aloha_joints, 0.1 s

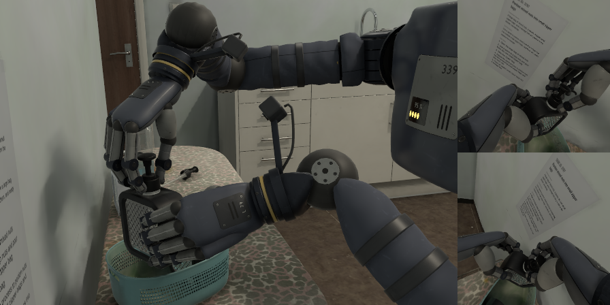R joints 84 24 -72 99 65 -77 38, 556 10 939, 0 0 -100, 81 58 0, 19, tips 14 31 124, 23 67 125, 4 64 125, -12 60 122, -28 62 109. L joints 22 22 -39 127 -6 -68 109, 541 35 886, 53 -73 -45, -82 -57 -4, 34, tips 15 -21 124, 21 -71 126, 4 -70 125, -12 -70 122, -28 -88 110. Torso joints 573. Camera 555 565 1126, -19 -94 -27, -98 20 -3
[0.382, 0.390, -0.684, 2.222, -0.104, -1.194, 1.904, 0.36, 0.015, -0.021, 0.124, 0.021, -0.071, 0.126, 0.004, -0.070, 0.125, -0.012, -0.070, 0.122, -0.028, -0.088, 0.110, 1.470, 0.425, -1.256, 1.735, 1.130, -1.339, 0.660, 0.20, 0.014, 0.031, 0.124, 0.023, 0.067, 0.125, 0.004, 0.064, 0.125, -0.012, 0.060, 0.122, -0.028, 0.062, 0.109, 0.573]

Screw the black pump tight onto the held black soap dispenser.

[0.366, 0.350, -0.699, 2.229, -0.195, -1.234, 1.924, 0.20, 0.018, -0.056, 0.112, 0.020, -0.051, 0.120, 0.004, -0.060, 0.122, -0.012, -0.065, 0.121, -0.028, -0.089, 0.110, 1.504, 0.364, -1.300, 1.763, 0.986, -1.512, 1.053, 0.05, 0.019, 0.062, 0.110, 0.021, 0.046, 0.118, 0.004, 0.054, 0.121, -0.012, 0.060, 0.122, -0.028, 0.062, 0.109, 0.572]
